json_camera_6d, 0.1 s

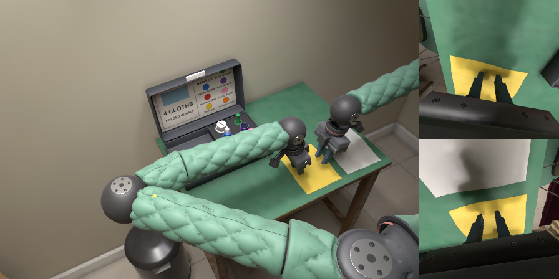R 388 62 1161, -12 73 67, 40 65 -64, 26. L 299 96 1141, 29 58 76, -40 -65 65, 26. Camera 959, -9 -67 -73
{"right": {"position": [0.388, 0.062, 1.161], "rotation": [0.910, -0.192, 0.367, 0.398, 0.653, -0.645], "gripper": 0.026}, "left": {"position": [0.299, 0.096, 1.141], "rotation": [-0.868, 0.495, -0.042, -0.402, -0.649, 0.647], "gripper": 0.026}}

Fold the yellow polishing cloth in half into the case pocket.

{"right": {"position": [0.389, 0.064, 1.163], "rotation": [0.910, -0.192, 0.367, 0.398, 0.653, -0.645], "gripper": 0.026}, "left": {"position": [0.300, 0.098, 1.143], "rotation": [-0.868, 0.495, -0.043, -0.402, -0.649, 0.645], "gripper": 0.026}}
